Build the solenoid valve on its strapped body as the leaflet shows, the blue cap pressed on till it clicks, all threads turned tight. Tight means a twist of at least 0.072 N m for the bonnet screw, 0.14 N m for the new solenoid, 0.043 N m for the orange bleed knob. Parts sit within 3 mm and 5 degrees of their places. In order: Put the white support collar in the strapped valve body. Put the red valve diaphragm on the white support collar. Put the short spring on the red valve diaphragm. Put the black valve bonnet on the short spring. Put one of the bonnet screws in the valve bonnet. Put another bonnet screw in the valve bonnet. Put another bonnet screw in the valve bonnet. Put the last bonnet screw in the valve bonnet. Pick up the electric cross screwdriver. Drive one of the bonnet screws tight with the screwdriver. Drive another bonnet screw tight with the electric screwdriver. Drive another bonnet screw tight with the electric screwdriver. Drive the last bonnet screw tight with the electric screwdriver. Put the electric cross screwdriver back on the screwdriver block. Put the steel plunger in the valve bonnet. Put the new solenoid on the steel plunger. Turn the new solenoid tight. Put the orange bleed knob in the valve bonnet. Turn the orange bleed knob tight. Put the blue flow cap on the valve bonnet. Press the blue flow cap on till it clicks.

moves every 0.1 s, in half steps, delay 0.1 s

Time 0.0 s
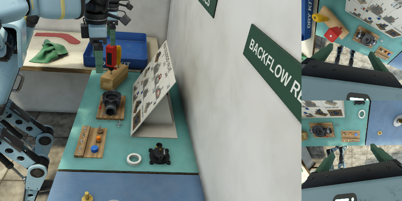C532 R461587442501600500526500403110e408538386 L459603533501600499525499403110e423566600

hold
B502501494
B506504481
B511508463
B516511448
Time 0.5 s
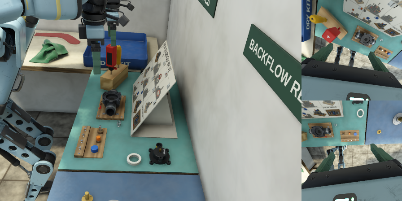C532 R459587437501600500520500402110e403538385 L462602529501600499519499402110e430566598

B519512440
B520512440
B517511447
B513508460
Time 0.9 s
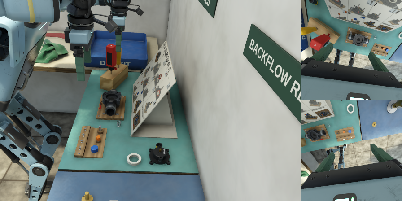C532 R453587427501600500505500400110e391538384 L470603517500600499504499400110e446566591

B507504477
hold
hold
hold
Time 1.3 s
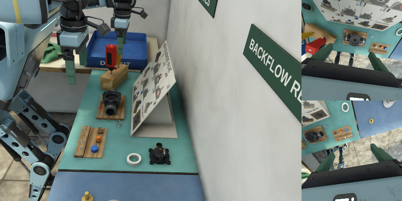C532 R450587423501600500499500400110e384538384 L472602512500600499498499400110e456566586

hold
hold
hold
hold
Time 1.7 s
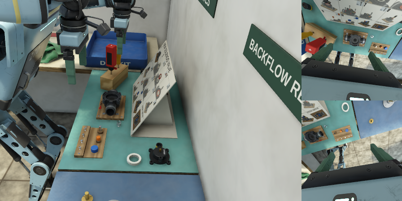C532 R450587423501600500499500400110e384538384 L472602512500600499498499400110e456566586

R500502500 L500502500
R500514500e501508501 L500514500e506526497
R503532500500500503500e503522503 L500534500500500503500e511556494
R503542500e503536503 L500546500e514570494
R500540500e499540501 L501540499e511566494
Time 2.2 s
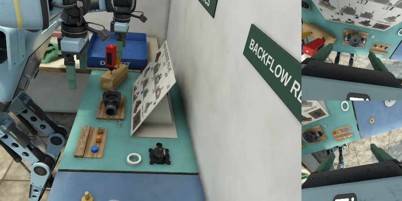C532 R451592423499600500499500400110e384540384 L472608512499600499498499400110e457572585

R497528500500500497500e494534500 L500528500500500497500e508550494
R497512500e493518501 L497512500e504530496
hold
L500498500
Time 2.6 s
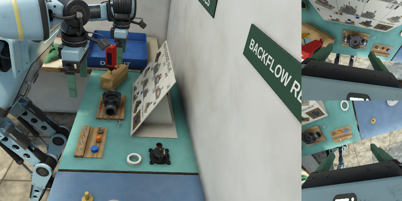C532 R450597423501600500499500400110e383547384 L472612512500600499498499400110e459583584

hold
hold
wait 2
R500500497501502499500
R501498493
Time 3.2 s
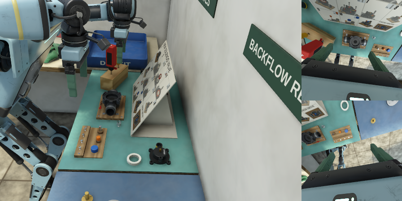C532 R450597423500600500499500400110e383547384 L472612512500600499498499400110e459583584

R504498487501504496500
R505496483503506494500e486510492
R504496479506506494500e482512490
R504496473507508493500e480516489
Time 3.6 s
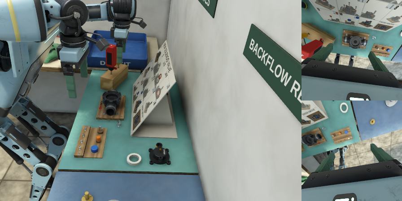C532 R451596420503600502496502400110e382549383 L472612512500600499498499400110e459583584

R507496470506510491500e479522485
R507498467507510490500e480528483
R507498465510510490500e477532483
R509500462510512490500e477534483
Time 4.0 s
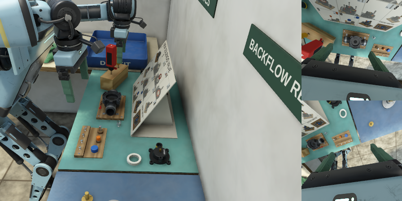C532 R452595413511599508488509401110e376555379 L472612512500600499498499400110e459583584

R509502462511512489500e480538483
R511504460511512489500e481542482
R512508462511510489500e486550480
R515512464514510489500e490552482
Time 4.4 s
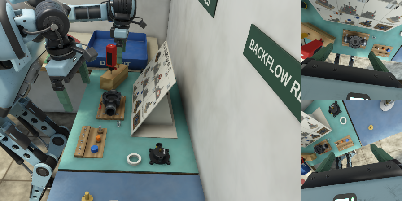C532 R455596404520597515481519404110e372565375 L472612512500600499498499400110e459583584

R519514466514510489500
R524516470514508489500
R527518476514506489500e507558487
R532520481514506489500e514562489
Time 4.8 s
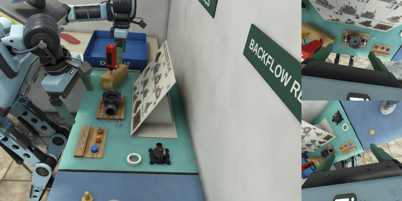C532 R458598398529593523477530407110e372574372 L472612512500600499498499400110e459583584

R537522488513504490500e523558491
R542522494511502491500e531552494
R548520502511500491500e538550498
R552518512510498490500e545546500
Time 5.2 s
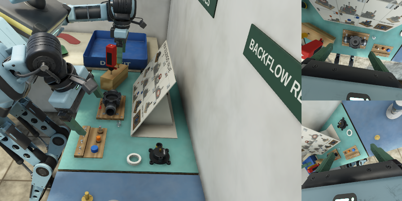C532 R466603395536588531477541412110e377586371 L472612512500600499498499400110e459583584

R557516519508496491500
R561510526506494491500e562540508
R564506535503492491500e558508509
R563496542500490492500e558500512
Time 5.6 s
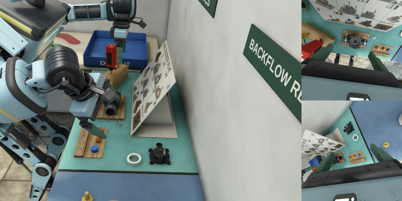C532 R478607399540583538483548414110e388597372 L472613512500600499498499400110e459583584

R557496547499488496500e565498516
R546504548497486503500e561494518
R537504548494486509500e561486521
R527504546492484511500e561480523
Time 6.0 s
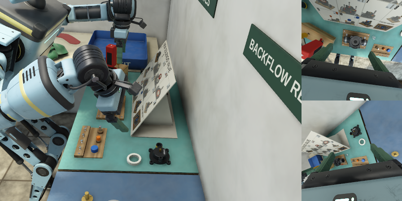C532 R490607409538583541492548413110e402597375 L472613512500600499498499400110e459583584

R520502545490484513500e557478525
R516498541487484513500e551468525
R513496535485486513500e546462525
R510490530483488511500e544458526
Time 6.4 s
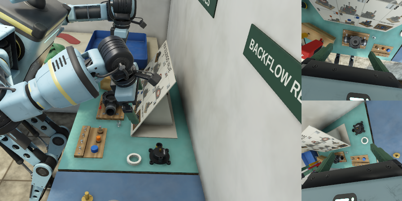C532 R495607418525589539498541409110e414591381 L472612512500600499498499400110e459583584

R509486525483488511500e537458525
R507482518482490510500e533454527 Le500498500
R506480514480492509500e527456527
R503476508480494509500e520454525
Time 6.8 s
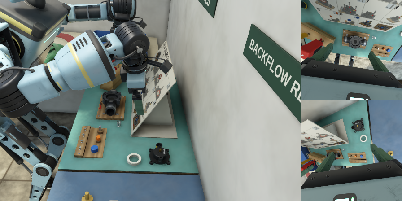C532 R497604424513595527504527404110e423580388 L472612512500600499498499400110e459583584

R500476503480496509500e516456524
R500474500482498507500e512458523
R497476500485498507500e510462521
R494476494485498507500e509464520
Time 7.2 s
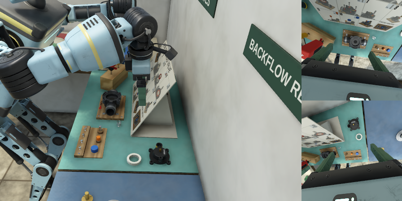C532 R498598425507599513505513401110e427570393 L472613512500600499498499400110e459583584

R493478493486500506500e504470516
R493480493489500506500e503472514
R493482493492500506500e502476513
R494486494493500504500e502482510
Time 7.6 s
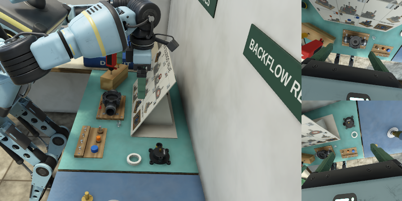C532 R496594424502600504506504400110e427564396 L472612512500600499498499400110e459583584

R496490496494502503500e499484507
R497490497496502501500
hold
R499500499499500501500
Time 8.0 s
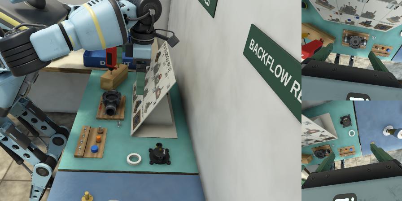C532 R495591423500600501505501400110e427562397 L472612512500600499498499400110e459583584

hold
R500500500
hold
R500502500500500500460 L500500503500500500460
R500514500500500500460 L503502511500500500460
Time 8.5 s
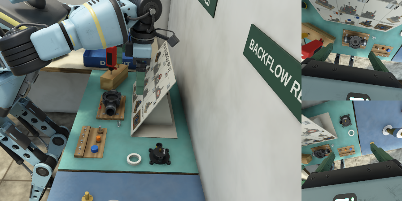C532 R495591423500600500505500400110e427562397 L472612512500600499498499400110e459583585

R500532500500500500460 L509504525500500500460e497490525
R500558500500500500460 L518506551500498500460e491476558
R499582499500500500460 L523508573500496500460e484466577
R499598499501500499460 L528510589500496500469e478468585
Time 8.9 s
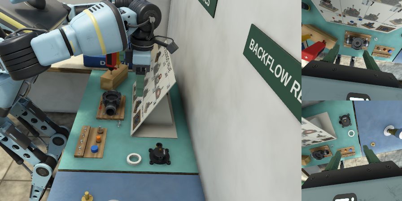C532 R495601423500600500504500400054e426567394 L475614520500600499499499400059e457579595

R499606499501500499460 L532514596500496500500e475484585
R499608499500500500467 L532516599500494500500
R499610499500498500500e497540486 L532520599500494500500
R500608500e496538487 L534520597500494500500
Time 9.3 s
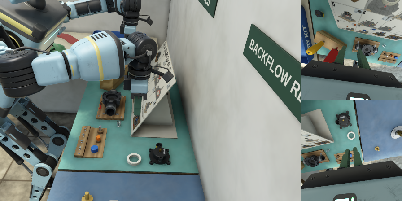C532 R495624422500600500505500400000e425576390 L481617541501600499503499400035e451579613

R497608500501500499500e500536492 L532526596501494501500
R497610500 L532530596503494500500
R499604499 L532534593501494499500
R499594499 L535538590500492500500
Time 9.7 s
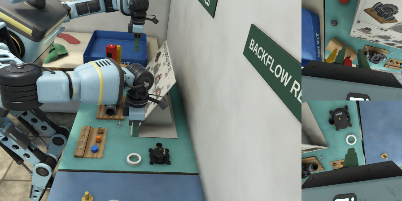C532 R495648422500600500505500400000e426585389 L489623562501600500507500400035e445583626

R500578500 L538540587500494500500
R500560500 L546546579500496500500
R500542500e503508503 L557552567500496500500
R500524500 L567558549
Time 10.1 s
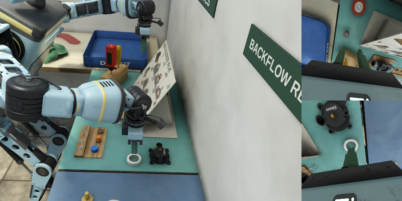C532 R495662422501600500505500400000e427590389 L496631578500600499511499401035e441587632

R503512500 L574562530501498499500
L578564509
L579564491
L576564479
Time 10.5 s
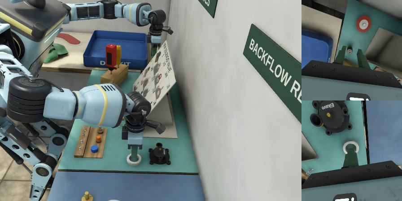C532 R495666422501600500505500400000e428590390 L514646586500600500513500401035e448594622

L568562477
L552556475
L536546474
L522534480
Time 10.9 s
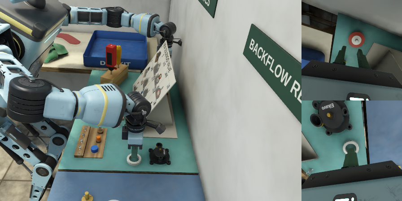C532 R495666422501600500505500400000e428590390 L526657582500600500513500401035e454599610

L510524487
L504516493
L503510497
hold
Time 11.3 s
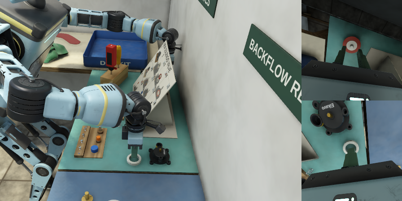C532 R495666422501600500505500400000e428590390 L529663579501600500512500401035e456602603

hold
R499502501
R500508503
R500516503
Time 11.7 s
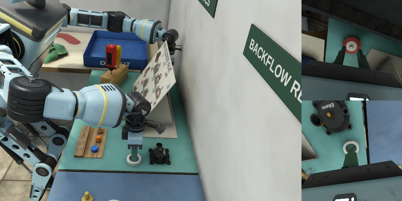C532 R495666422501600500505500400000e428591390 L529664579501600500512500401035e455602603

R500522503 L500500500
R501522501
R500516500
R500508500500500500520
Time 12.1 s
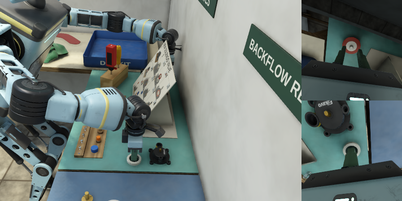C532 R495671423501600500505500400000e429593391 L529664579501600500512500401035e455602603

hold
R500502500
hold
hold
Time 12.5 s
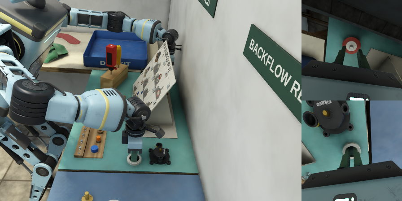C532 R495671423501600500505500400012e429593391 L529664579501600500512500401035e455602603

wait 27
R500490500 L500510500
R497478506 L501518501
R485466524 L500524503
R469462543 L499522501
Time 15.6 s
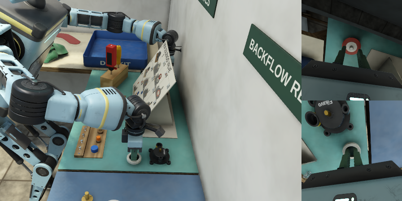C532 R494668424501600500505500400012e428591390 L529666579501600500513500401035e455603603

R457468564 L499516499
R449476578e503484503 L501508499500500500472
R447480585e506480506
R450480585e516482515 L500502500
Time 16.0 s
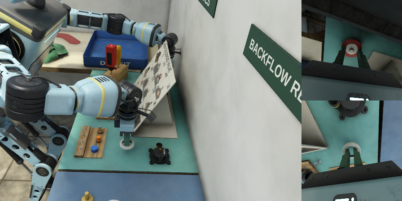C532 R484662438501600500505500400012e428588390 L529669579500600500513500401027e456604602

R454480587
R454482590
R459480591
R463478592e540486542
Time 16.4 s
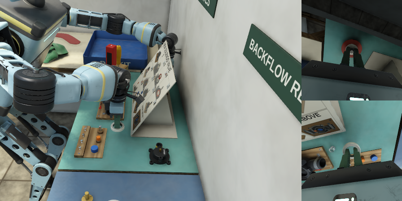C532 R474657457501600500505500400012e433585396 L529669579501600500513500401012e455604601

R469478595e546484553
R471478595e546484559
R478476596e546480567
R481478596
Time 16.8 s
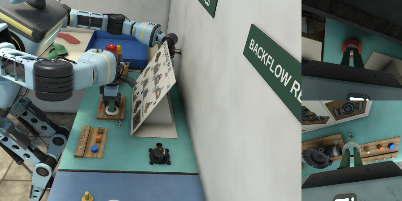C532 R467653478501600500505500400012e443581409 L529669579501600500513500401012e455604602

R485480595
R490484588
R494494572
R496506555e519500546
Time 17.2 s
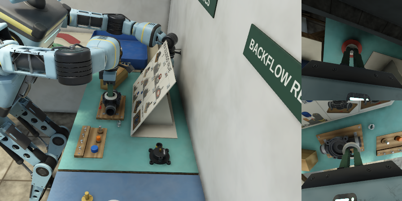C532 R464649498500600500505500400012e451580425 L529669579501600500513500401012e455604602

R498520534e512504528
R500526514
R500522503
R501512501
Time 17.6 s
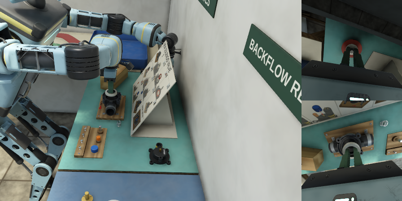C532 R463652504500600500505500400012e453581429 L529669579501600500513500401012e455604602

hold
hold
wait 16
R503502500
R504506501
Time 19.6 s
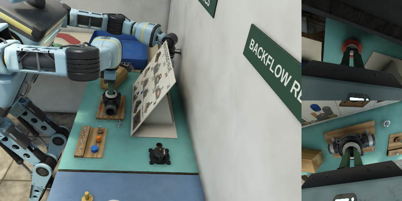C532 R463654504500600500505500400012e453582430 L529669579501600500513500401012e455604602

R504508501
R504510501
R503510500
R500510500
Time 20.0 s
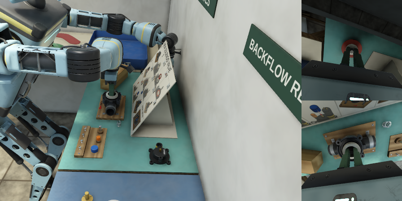C532 R464656504500600500505500400012e453584430 L529669579501600500513500401012e455604602

R500510500
R500510500
R501510501
R501510501
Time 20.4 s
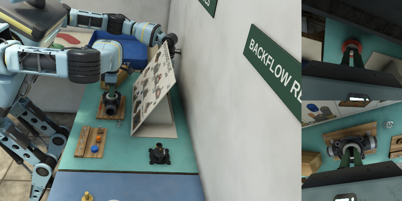C532 R464658504500600500505500400012e454585430 L529669579501600500513500401012e455604602

R500510500
R500508500
R500506500
R500500500 L500500500
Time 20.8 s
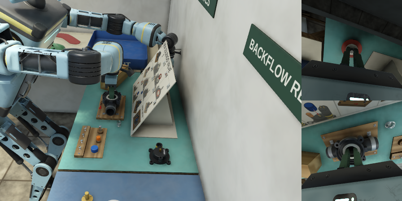C532 R464659504500600500505500400012e454586430 L529669579501600500513500401012e455604602

hold
hold
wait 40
R500500500500500500495
hold
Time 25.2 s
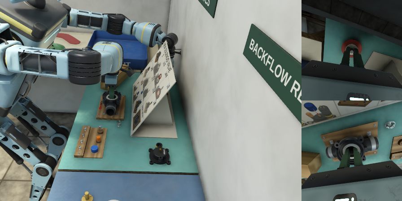C532 R464659504500600500505500400012e454586430 L529669579501600500513500401012e455604602

hold
hold
R500496500 L500498500
R500486500 L499488501
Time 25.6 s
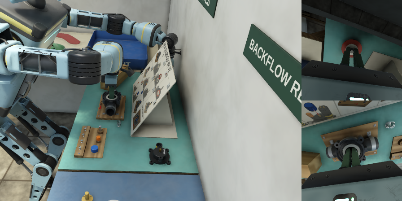C532 R464659504500600500505500400005e454585430 L529669579501600500513500401012e455604602

R500472497501502499500 L494472506
R501460487500512500500 L485452513
R507456470500522500500 L469438520
R514472443500530500500 L448428522500502500500
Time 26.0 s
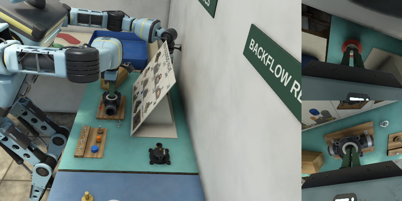C532 R465651501501600500496500400005e452582426 L526660582501600500513500401012e453600610

R518492419501538501535e470494431 L432426521
R520508405500542500500e464502425 L422430516
R520514402500544500500e460506427 L414434511500502503500
R520518405500546500500e457508430 L411438502
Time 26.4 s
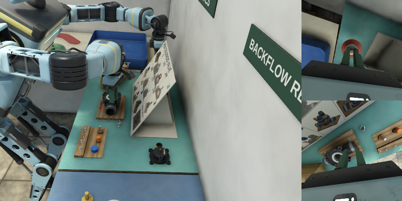C532 R469651484501600501471501404030e447581414 L512646585502600500511500401012e447595624

R520518408500546500500e457508438 L414440491499502501500
R520520405499546501500 L416444471
R520518405499546501500 L426446450500502503500
R520518408500542500500 L440456427500504503500
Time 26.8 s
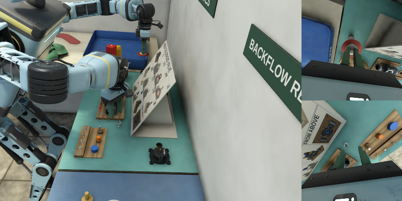C532 R474655461500600501436501423040e435584397 L492632580501600500510500400012e438589635

R520518414500536500500 L454462410
R516522423500528500500 L466470400
R512526439499524499500e476504479 L476478396501502501500
R509526459499518499500e486504489 L480484394e542480432
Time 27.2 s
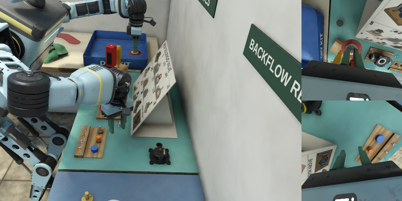C532 R477660445500600501420501440040e427587389 L484625559500600500508500400012e446585625

R507522479500512500500 L480488394500502500500
R503516491500508500500 L476496396497502500500
R501508499 L472504397497502500500
R500504500500502500500 L468514399500502500500
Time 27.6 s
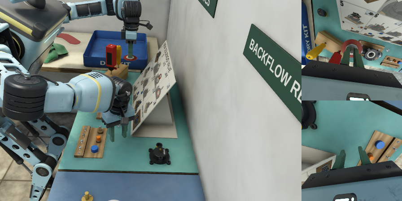C532 R478664442501600501416501446040e426588389 L478624536500600500507500400012e454583608

L464524403500502500500
L459536407
L457548416499502499500e513514435
L458558423
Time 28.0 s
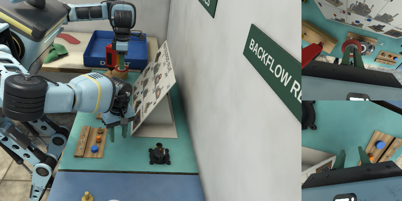C532 R478664442500600501416501446040e426589389 L470632516500600500505500400012e458585592

L465564432500502500500
L475568448
L484564465
L493552485
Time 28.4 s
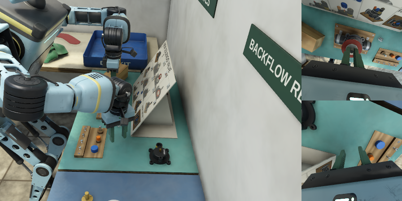C532 R478664442500600501416501446040e426589389 L464646504500600500505500400012e459592581

L497538494
L499522499
L500510500500502500500
hold
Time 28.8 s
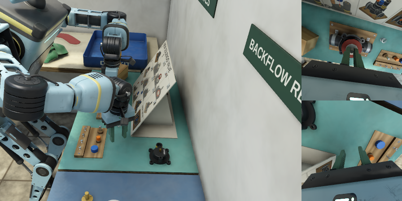C532 R478664442500600501416501446040e426589389 L463651503500600500504500400012e459595581

hold
L500500500
L500502500
L499506501
L497510503
L499510501
